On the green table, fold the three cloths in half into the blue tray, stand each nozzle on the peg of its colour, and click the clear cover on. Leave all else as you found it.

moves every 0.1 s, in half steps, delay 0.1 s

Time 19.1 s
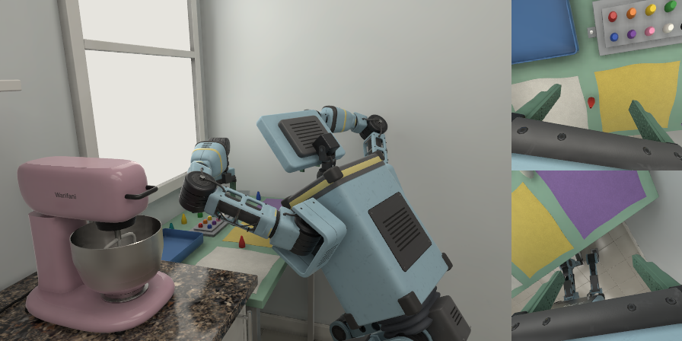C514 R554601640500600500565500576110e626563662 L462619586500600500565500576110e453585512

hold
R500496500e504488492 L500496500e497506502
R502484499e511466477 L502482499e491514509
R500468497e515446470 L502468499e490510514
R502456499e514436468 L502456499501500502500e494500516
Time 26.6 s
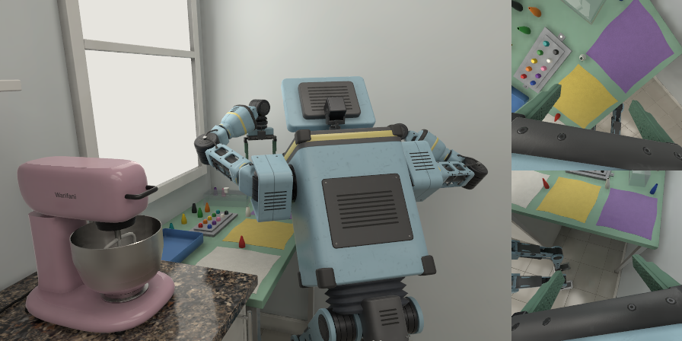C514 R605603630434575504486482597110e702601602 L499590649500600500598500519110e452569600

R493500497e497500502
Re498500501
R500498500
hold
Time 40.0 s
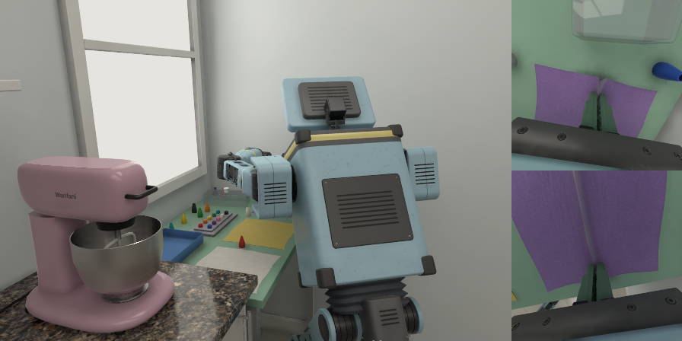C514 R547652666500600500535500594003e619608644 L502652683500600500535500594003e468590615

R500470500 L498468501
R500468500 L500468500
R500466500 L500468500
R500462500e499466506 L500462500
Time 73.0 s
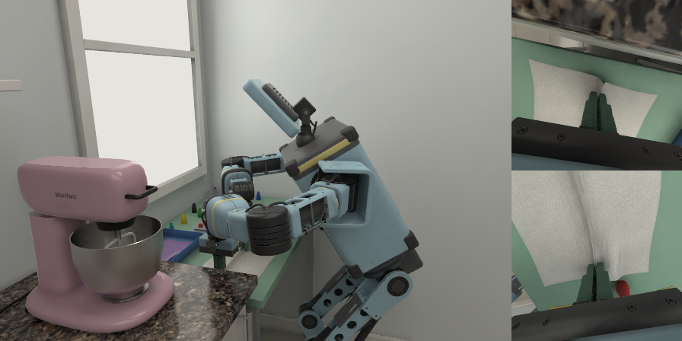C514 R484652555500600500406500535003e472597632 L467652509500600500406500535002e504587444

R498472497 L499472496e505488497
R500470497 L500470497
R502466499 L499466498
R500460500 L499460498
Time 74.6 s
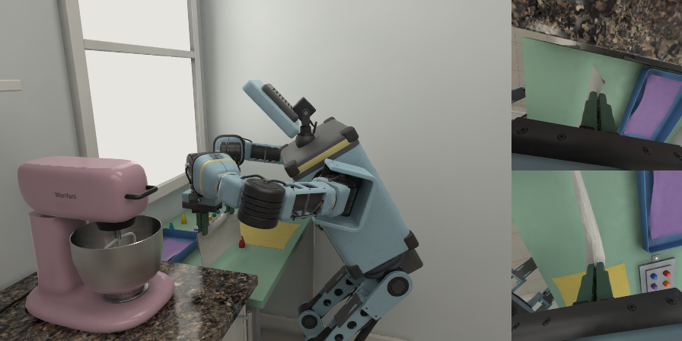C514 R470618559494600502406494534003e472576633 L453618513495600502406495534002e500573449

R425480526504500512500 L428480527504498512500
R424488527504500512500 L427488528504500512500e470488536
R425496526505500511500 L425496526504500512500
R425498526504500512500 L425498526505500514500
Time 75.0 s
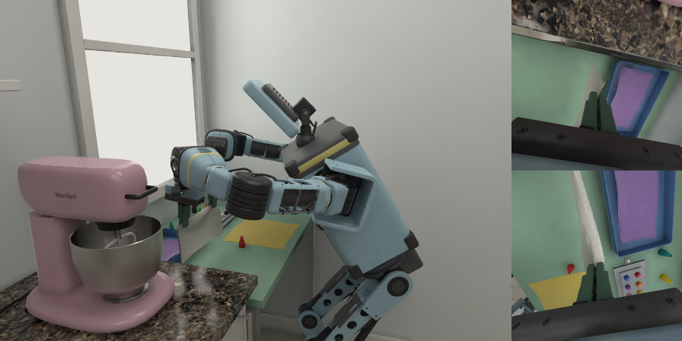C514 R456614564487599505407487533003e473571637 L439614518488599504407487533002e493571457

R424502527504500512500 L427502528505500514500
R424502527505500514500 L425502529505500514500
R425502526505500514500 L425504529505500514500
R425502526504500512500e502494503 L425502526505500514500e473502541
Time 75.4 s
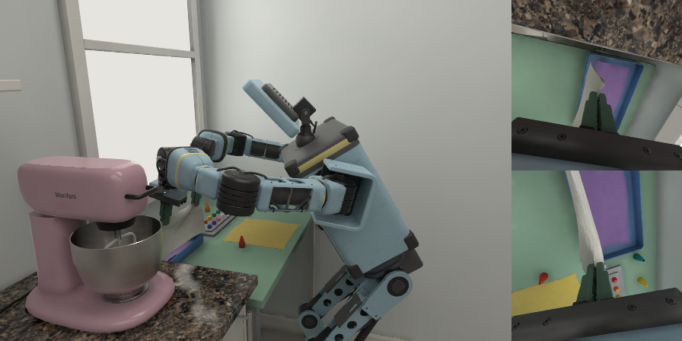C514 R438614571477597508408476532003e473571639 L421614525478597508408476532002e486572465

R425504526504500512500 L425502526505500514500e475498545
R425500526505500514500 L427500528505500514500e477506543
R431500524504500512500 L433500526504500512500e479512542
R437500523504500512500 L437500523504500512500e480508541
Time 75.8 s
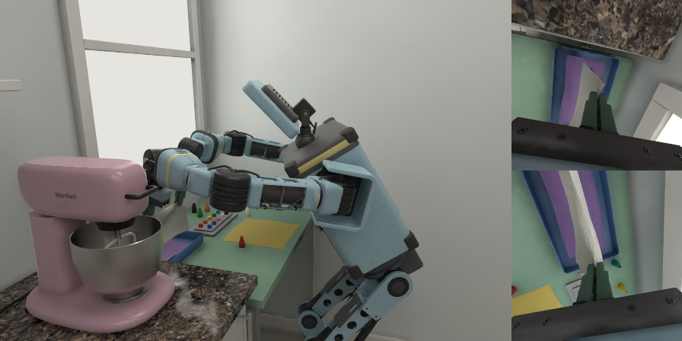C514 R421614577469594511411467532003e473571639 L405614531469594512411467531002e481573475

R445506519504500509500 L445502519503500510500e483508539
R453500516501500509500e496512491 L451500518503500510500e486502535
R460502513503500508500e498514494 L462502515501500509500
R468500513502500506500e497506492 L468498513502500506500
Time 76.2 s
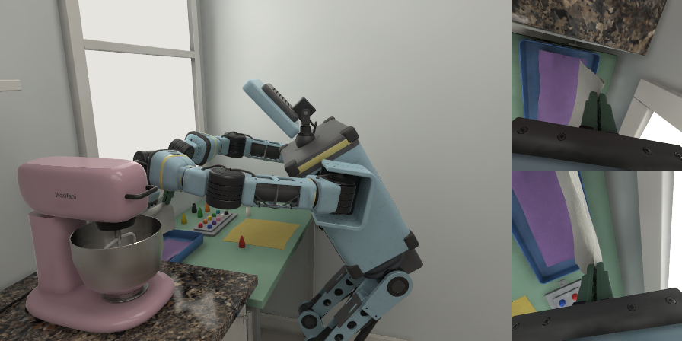C514 R410615581463592513413461531003e473572637 L393615535463592513413461531002e477574485

R479498508501500504500e499506498 L477498509502500503500
R485498503e500500497 L483498504501500504500
R494504502501500502500e500504500
R498500501e499502498
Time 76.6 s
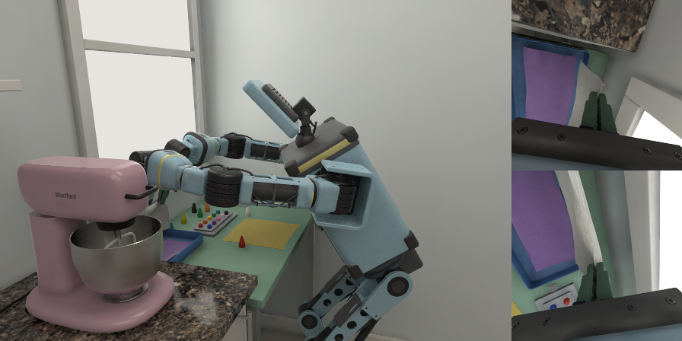C514 R405615583461591514414458531003e473573636 L388615537460591514415458531002e475575489

L500496500
hold
hold
hold
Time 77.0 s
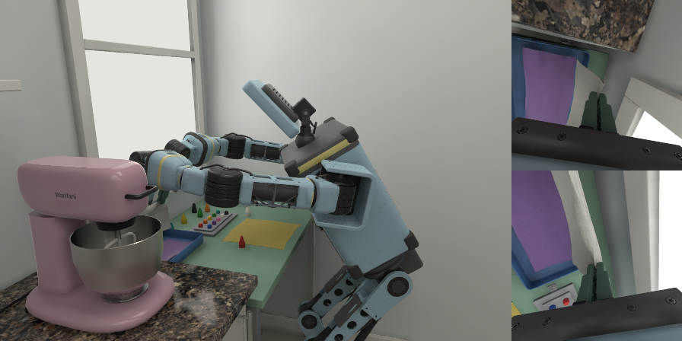C514 R405615583460591515415458530003e473573636 L388615537460591514415458530002e475575489

hold
hold
hold
hold
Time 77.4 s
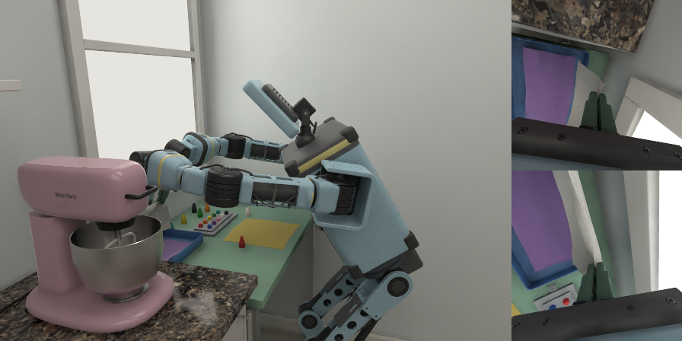C514 R405615583460591515415458530003e473573636 L388615537460591514415458530002e475575489

hold
hold
hold
hold
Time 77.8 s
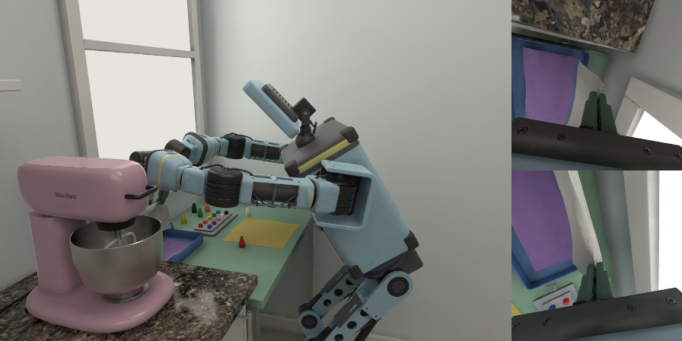C514 R405615583460591515415458530003e473573636 L388615537460591514415458531002e475575489

hold
hold
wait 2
R500506500 L500506500
R500514500 L500514500
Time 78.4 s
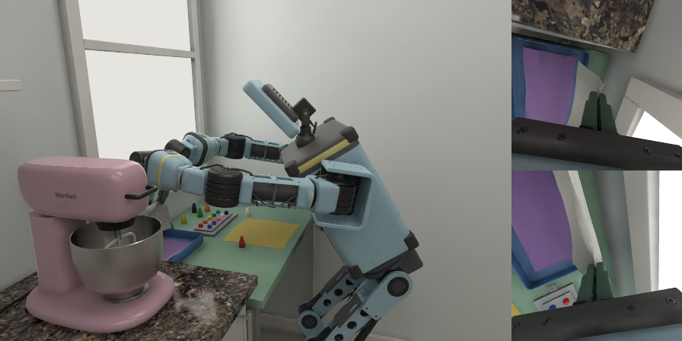C514 R405615583460591515415458530003e473573636 L388615537460591514415458530002e475575489

R500524500 L500524500
R500528500 L500530500
R498528501 L498528501
R496526501 L497524502
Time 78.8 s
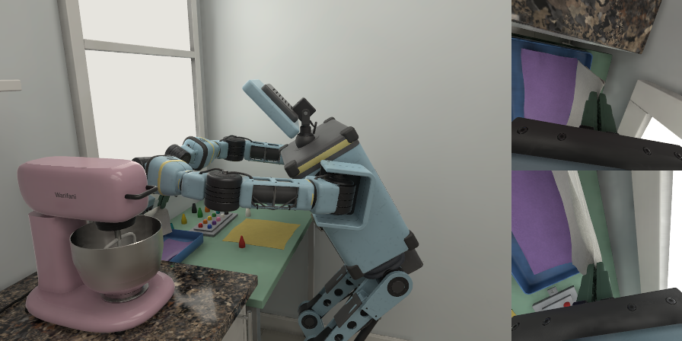C514 R405620583460591515415458530003e472576637 L388620537460591514415458531002e475577489

R492520503 L492520503
R491516504 L488516504
R488514504 L486512505
R488512504 L488512504
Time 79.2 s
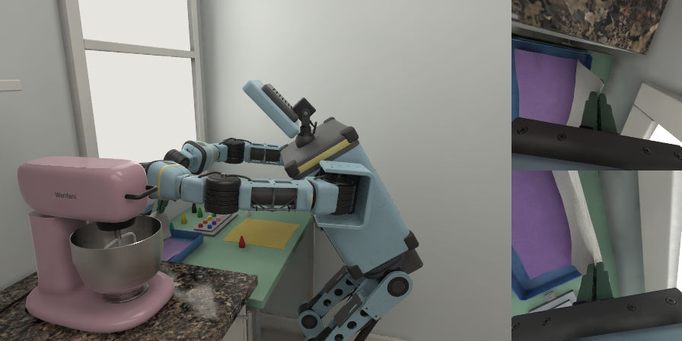C514 R403624584460591515415458530003e472579637 L386625537460591514415458530002e474580490

R492512503 L492512503
R496512501 L497512502
R498512501 L500512500
R503512498 L502512499
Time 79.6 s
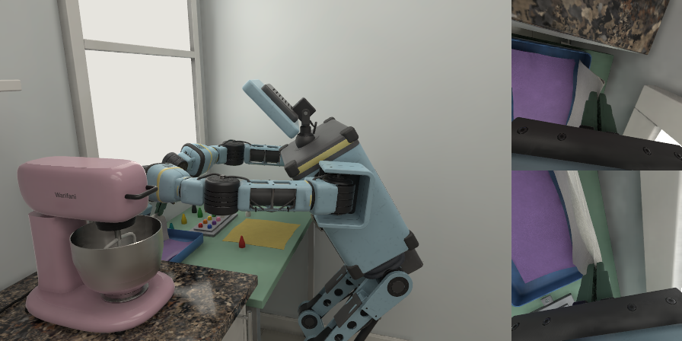C514 R401627584460591515415458530003e472580636 L385627538460591514415458531002e473581493

R510510497 L509508496
R517506496 L517506493
R521504492 L521506492
R523504491e503496510 L523506491502500499500
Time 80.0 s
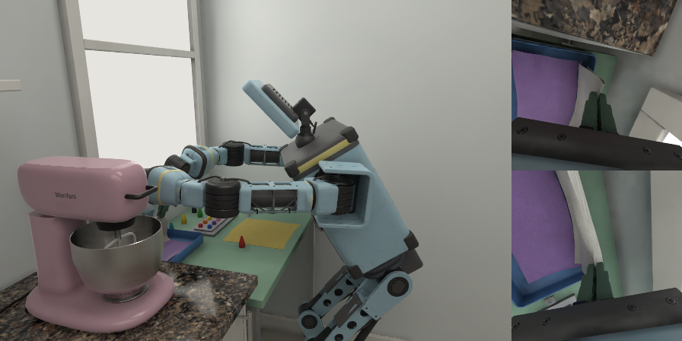C514 R404629583460591515415458530003e471581637 L388629537460591514415458530002e474582489

R524508493e501492509 L523508491
R524510493e500498507 L523510491
R523514491 L524514493
R521516492 L523516494
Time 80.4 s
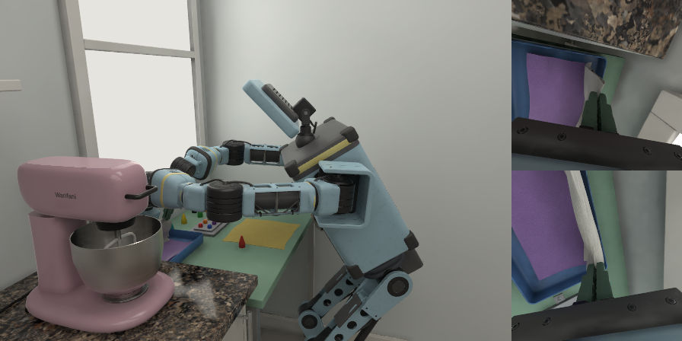C514 R409631582460591515415458530003e472581639 L393631535460591514415458530002e476583483

R521518492 L521520492e511500475
R521520492 L523522491
R521520492 L521520492
R521520492 L521522492
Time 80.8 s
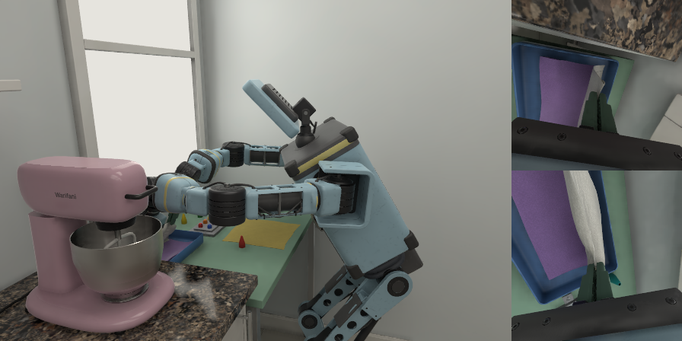C514 R413634580460591515415458530003e471582640 L397635534460591514415458530002e478583477

R521520492 L521520492
R523522494 L521520492
R521520495 L520520493
R518518494 L518520494
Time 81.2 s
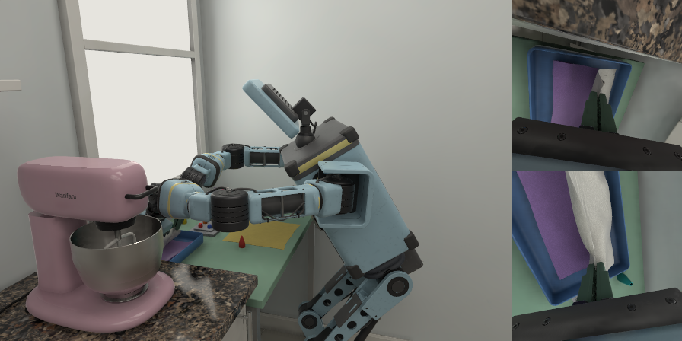C514 R419640578460591515415458530003e471585640 L402640532460591514415458530002e480585473

R517518493 L517520493
R517520493 L518520494
R518520494 L517518493
R518520494 L517518493
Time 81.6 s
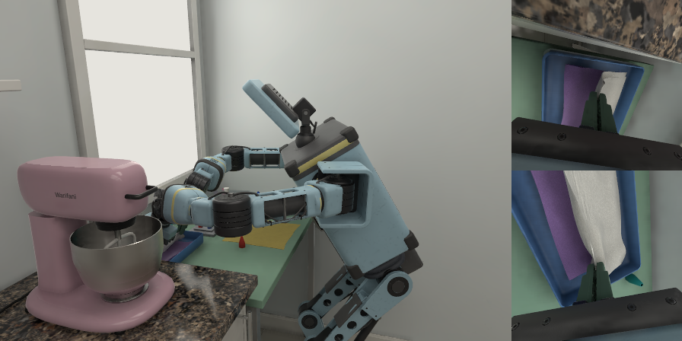C514 R423644577460591515415458530003e471587640 L406644530460591514415458530002e482587469

R517518496 L518518494
R517518493 L518520494
R517518493 L515520494e506502491
R518518494 L515518494
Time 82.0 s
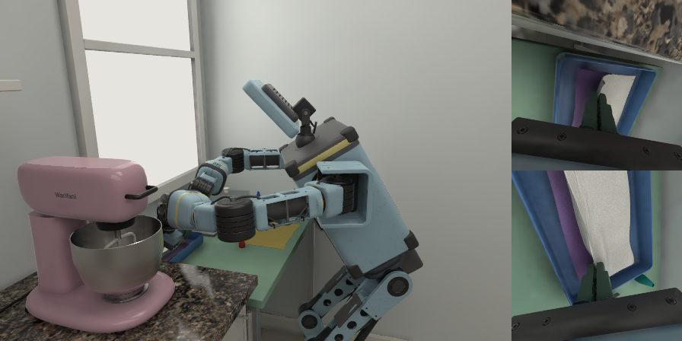C514 R427648575460591515415458530003e471589640 L410648529460591514415458530002e484589466

R514514495 L514514495
R509512496 L509512496
R504506499 L504504499
hold
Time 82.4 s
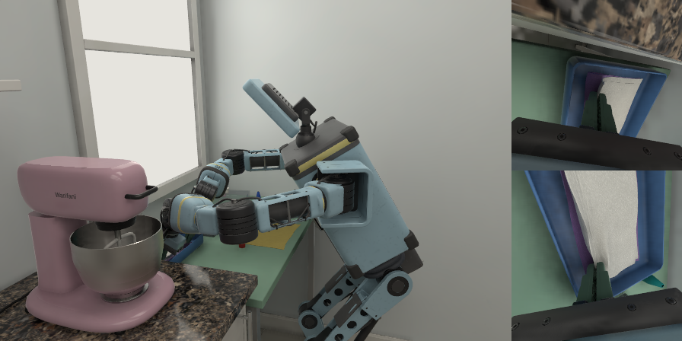C514 R429651574460591515415458530003e471591639 L413651528460591514415458530002e485590464

L500500500
hold
R500500500498500501514 L500500500500500500515
R502500499 L502500499
R505498497 L504498499
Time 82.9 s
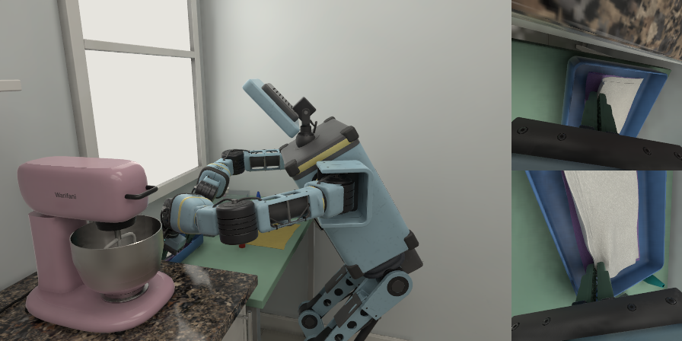C514 R429651574460591515415458530004e471591640 L413651528460591514415458530002e485590464

R505498497 L506498498
R504498499 L503498498
L502498499
R500498500
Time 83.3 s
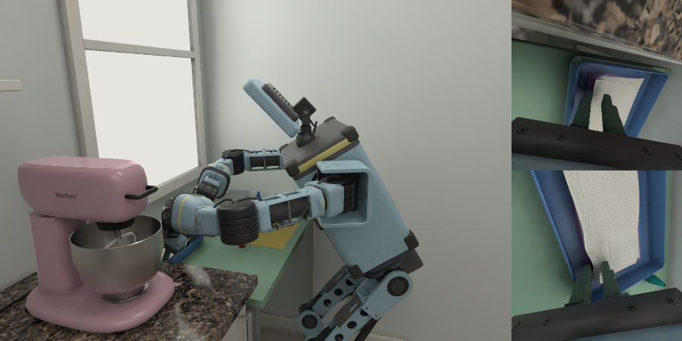C514 R430651574460591514415457531017e471591640 L414651528460591514415458530017e485590463

L502498499
R502498499 L502498499
R504496499 L502494499
R504492499 L504492499
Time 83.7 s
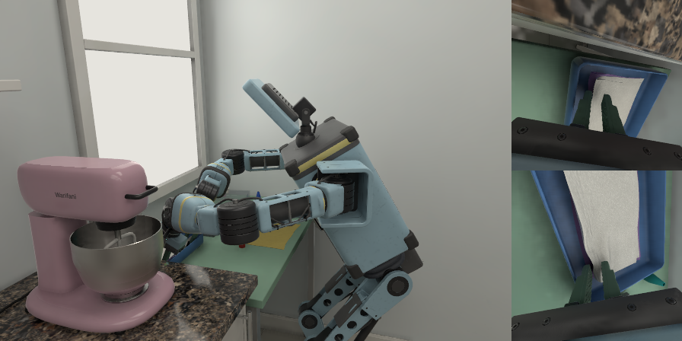C514 R430650574460591514415457531017e471591640 L414651527460591514415458530017e486590463

R506484498 L506486498
R508480497e499482498 L509480496
R509476496 L510478497
R512476496 L510478497e505484494
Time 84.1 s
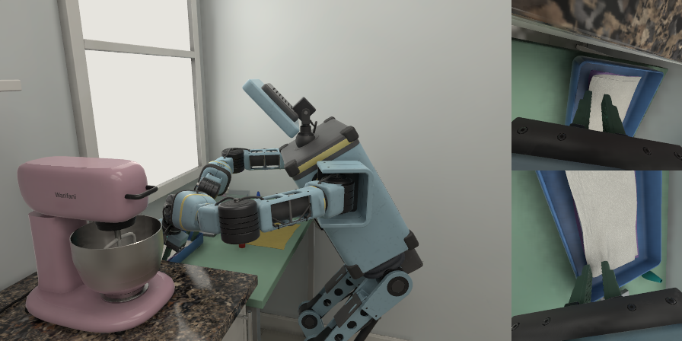C514 R432647574460590514415457531017e471588640 L415647527460591514415458530017e487588462

R509472496 L509472496
R509472496 L511472495
R514470495 L514470495
R514464495 L514462495
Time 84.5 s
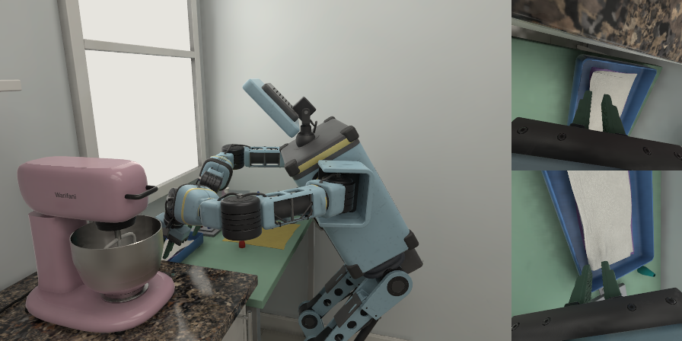C514 R434641573460590514415457531017e471585640 L418642526460591514415458530017e488585460

R510464497 L512464496
R509470496 L509470496
R508480497 L506480498
R504486499 L504488499
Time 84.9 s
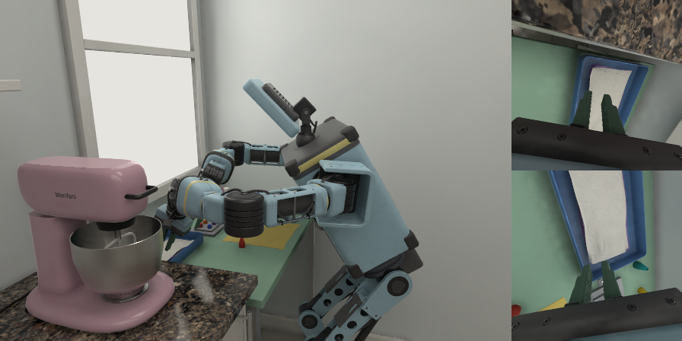C514 R437634572460591514415457531017e472581640 L420634525460591514415458530017e490582458

R502492499 L502494499
hold
hold
L500500500
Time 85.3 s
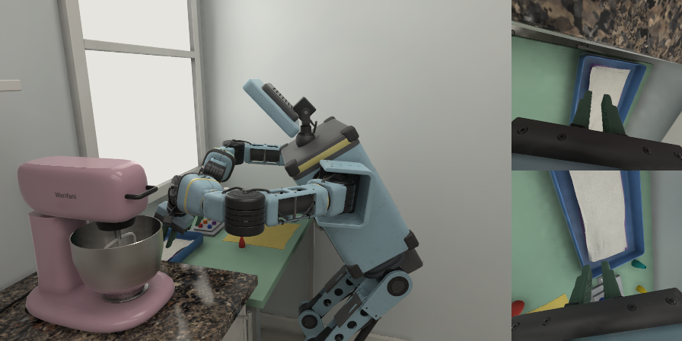C514 R437632571460591514415457531017e472580639 L421632525460591514415458530017e490582458

hold
R502500503 L504500502500504500500
R505498507500498497503 L505498504499508498503
R505496511499496496500 L509496506496512498500
R507496517499496496500 L514494510496518498500e502490499
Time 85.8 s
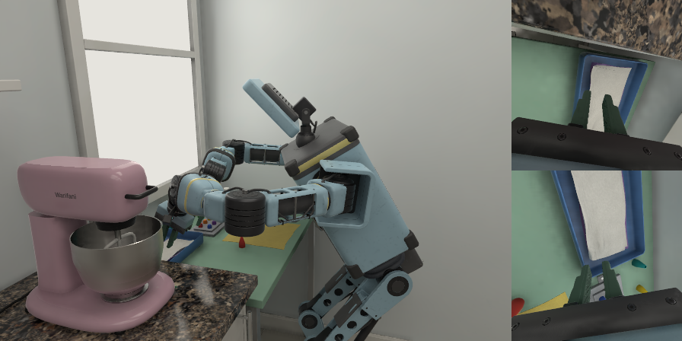C514 R438632572461591514414459530020e472580640 L422632526461591515416458534020e490582457

R511496522498496494500 L518494512495526496500e502490499
R513492525499496491504 L522492514494530495504e498490504
R514490527499494491500 L523492515494532495500
R514492527499494491503 L524492517494534495500
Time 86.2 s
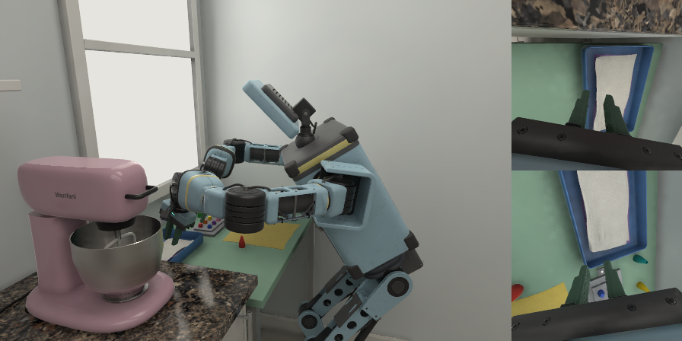C514 R440630577465593511411463527024e472580646 L426630528467593518423463552024e490580458

R515494528499494491500 L524492517491536494500
R515492528499492491500e507492534 L524490517491536494505
R516492530499492491500 L526490516494536495500
R515492528499494491505 L525492514494534495500
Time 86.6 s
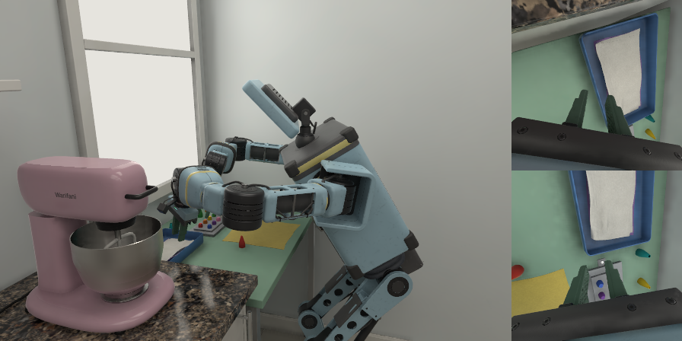C514 R444629583471595508407470522027e473580653 L431629532477595520439469573029e489579459

R514490527497494492500 L525492514493534493500
R515492528499494491500 L525492514491534494505
R515492531499494491500 L525492514492534496500e497488512
R515492528499494491505 L525492514494534495500
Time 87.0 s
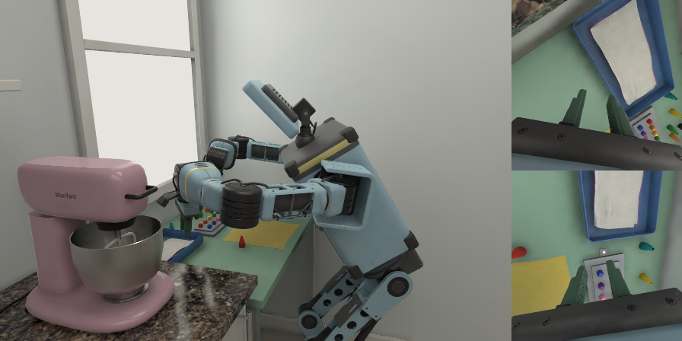C514 R447627590477597506405476518032e475579661 L437627535486597520460476588034e488578461

R515492528499494491500 L525490514493534493500
R515492528499494491500 L525492514494536495505
R515494528499494491500 L524494517492536496500
R514496527498494494504 L526496519492534496500
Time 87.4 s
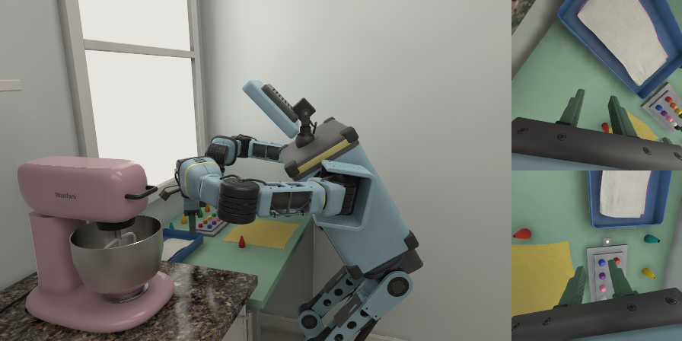C514 R451625596482598503403482514037e478580668 L443625538495598517484482597039e486576464

R513498525498494494500 L524498520493534497500
R513500522500494493500 L524500520494534499503
R514504520501494494500 L525504524496536501500e490494520
R512506521499494496503 L524506527497536500500e490494520
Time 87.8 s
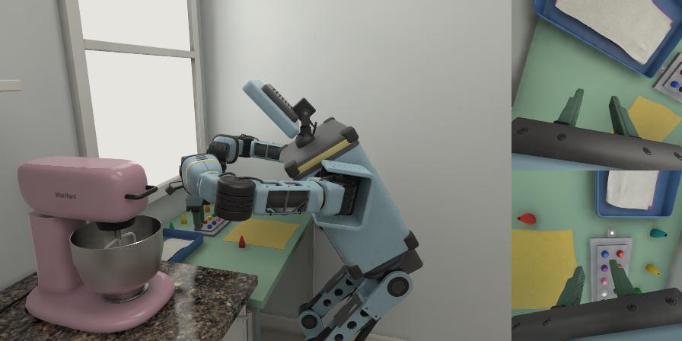C514 R454625601487599502401487510041e481580674 L448625543500599513510487599042e484576468

R512508521499494496500 L525506529498536501500
R512508521500494497500 L525508529497536502503
R511508519500492497500 L525510531497536502500
R511508519499492496503 L525510531497536502500
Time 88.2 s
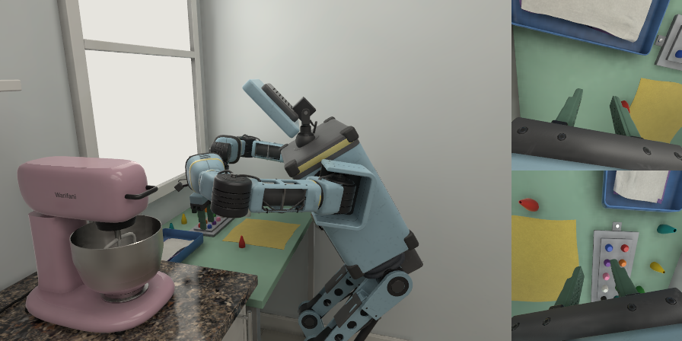C514 R457626606489599501401489505044e483582678 L453626549502599510537490592045e481575472

R514510520499494496500 L525510531497536502500
R512510521500494497500 L524508530497534502503
R511508519502494496500 L525508529497534502500
R511508519502494496503 L525508529498536501500e489496525
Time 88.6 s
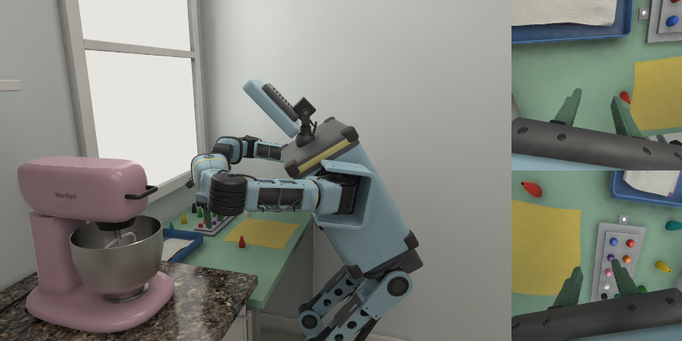C514 R459628610492600500400492499047e486583683 L459628556503600507561493579048e478576478

R513508518499494496500 L524510530498536501500
R512508521499494496500 L525508531498536504503
R512508521500494497500 L525508531498536504500
R513510518500494497503 L524508530497536502500
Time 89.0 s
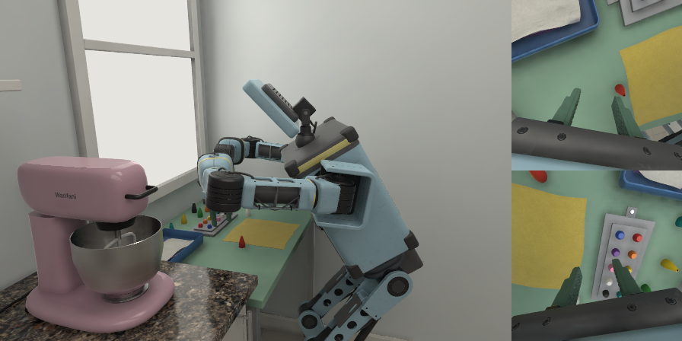C514 R462630614495600500400495495050e488585686 L464630563502600505581496559051e476576484

R511510519499494496500e513500515 L523510528497534502500
R511508519499494496500 L523510528497534502503
R511508519500494497500 L523508528498534501500
R510508517500494497500 L521508527498532501500
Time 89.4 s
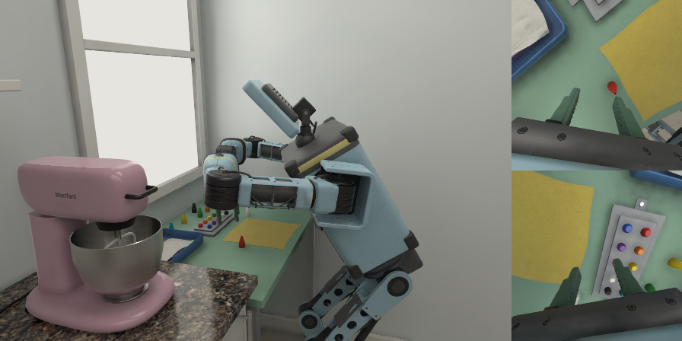C514 R465632618498600500401498490053e491585690 L469632569501600502594498535054e474577492

R509506516500494497500 L518506522498526501500
R508504511500496497503 L516506518498522501500e497494520
R506504508 L509504513498514501500
R503502505500498500500 L506502508498508501500
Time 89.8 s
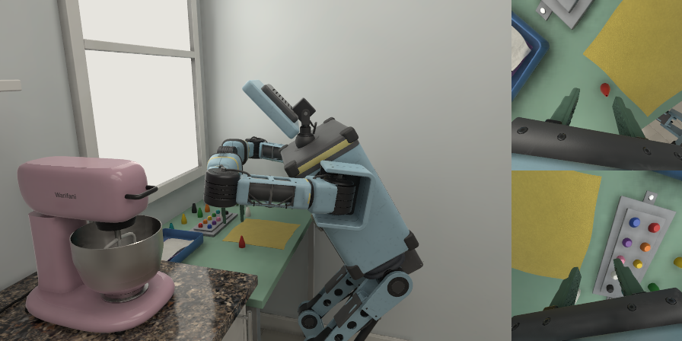C514 R467634622500600500401500487056e494587693 L473634574501600500599499517054e473577497

hold
L501500502500502500500
hold
L500500500
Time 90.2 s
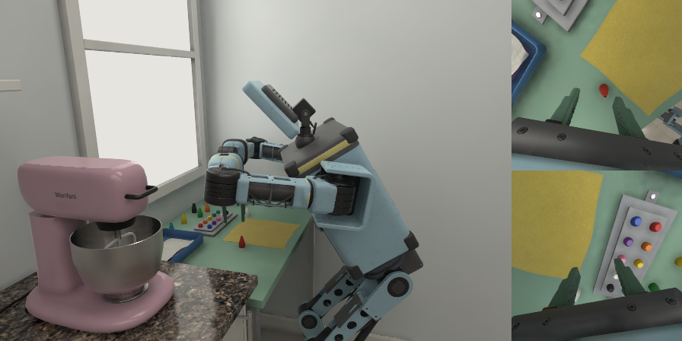C514 R467634622500600500401500486056e494587694 L474634575500600500599500514054e473577499

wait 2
B499502497
B497506489
B495513476
B493519464
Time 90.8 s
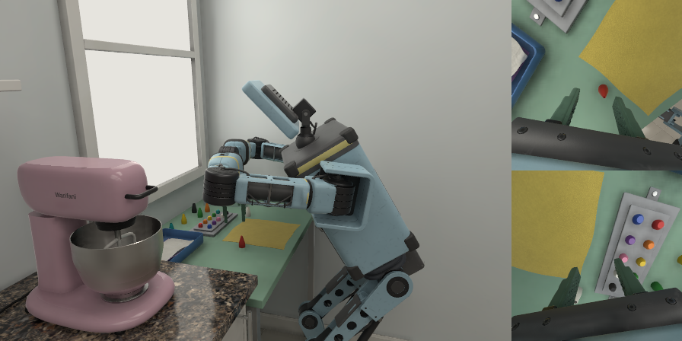C514 R469634623500600500401500488056e496587694 L474634576500600499599500512054e472577499

B491525454
B489529446
B487532440
B487534437
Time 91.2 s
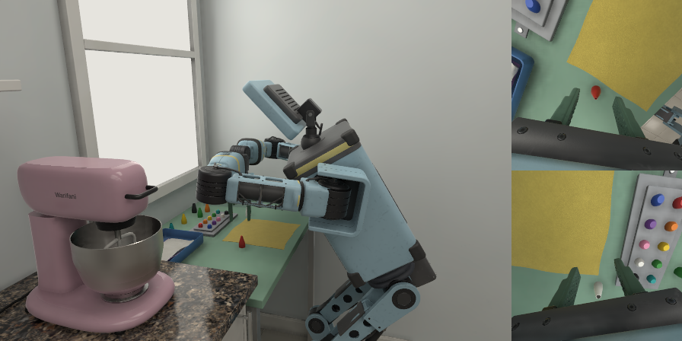C514 R481634626500600500400500503056e517587692 L480634578500600499600500497054e467577503

B487535437
B488534438
B489531442
B490527449
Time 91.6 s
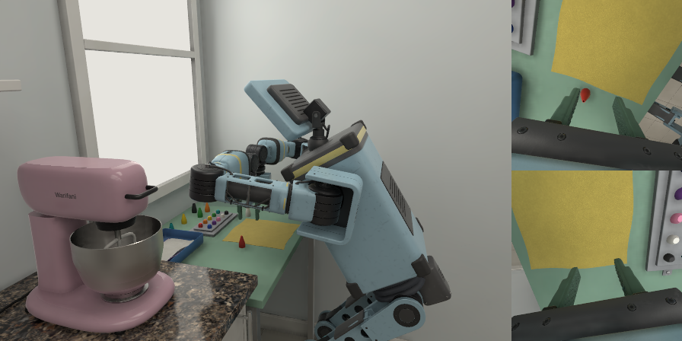C514 R499634627500600500402500522056e546587685 L488634581500600500598500478054e461577509

B491522458
B493517468
B496511480
B498504492
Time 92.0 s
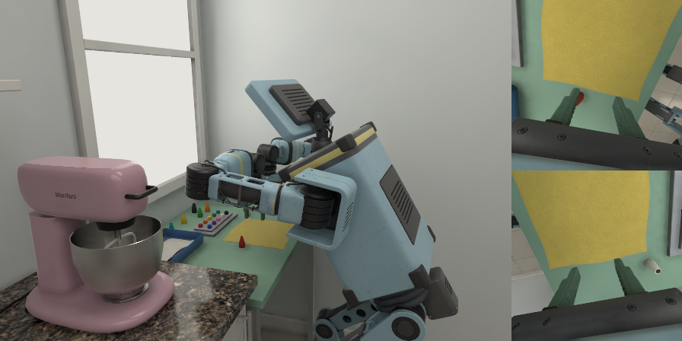C514 R508634626500600500406500533056e565587678 L492634581500600500594500467054e457577514

hold
hold
hold
hold
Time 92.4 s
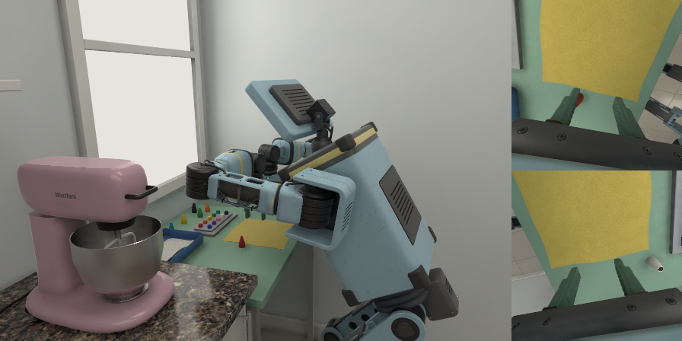C514 R510634627500600500406500534056e567587677 L493634582500600500594500466054e456577515

R500508500 L499508498
R501520502 L500520500
R501532502 L498534501
R500544500500502500500 L497544500500502500500
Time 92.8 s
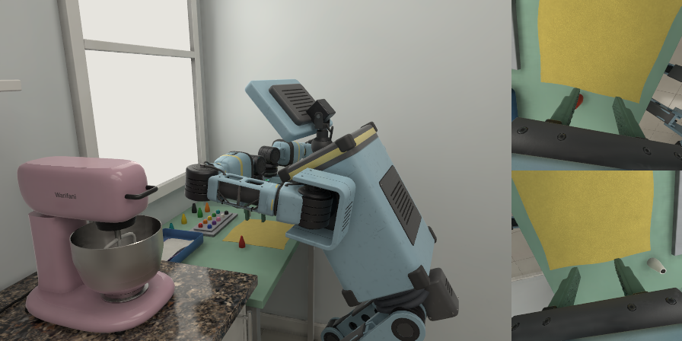C514 R509637627500600500406500534056e567588677 L493637582500600500594500466054e456578515

R500554500 L496554498
R501558502500502500500 L496558498502502499500
R503552500 L498554497
R503540500500502500500 L499542498
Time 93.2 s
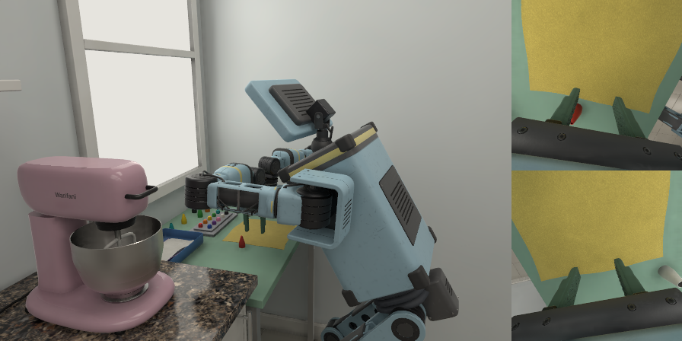C514 R510647627500600500406500535056e568594677 L492647581500600500594500465054e456585515

R500528500 L497528500
R500520500 L498520501e500502500
R500516500 L500516500
R500514500 L500514500
